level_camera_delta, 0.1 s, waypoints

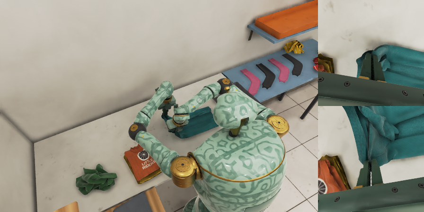R 25 998 684, -18 96 21, 93 9 36, 5. L -24 998 813, -7 100 -3, 93 8 37, 3. Base. Camera 1914, -5 75 66, 100 6 0

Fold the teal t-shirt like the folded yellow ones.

R529473511498500502495 L531474512499500502497 B500501499
